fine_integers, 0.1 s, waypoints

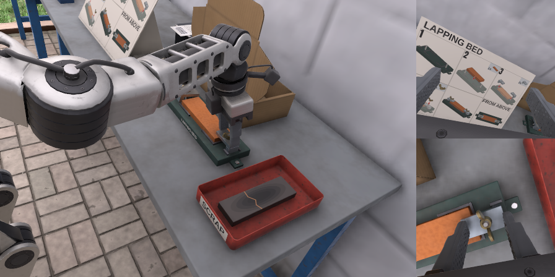R 571 -386 911, 20 -4 -98, -22 -98 0, 44. L 439 304 1221, 91 -21 -37, -9 -94 32, 110. Camera 174 -745 1335, 52 55 -65, 80 -59 14
57066,-38615,91063,30845,-3457,3147,4417,43881,30438,122095,23623,1459,15412,11000

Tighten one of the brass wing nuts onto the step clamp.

57095,-38526,91115,30829,-3687,3039,4417,43850,30500,122106,23624,1467,15423,11000
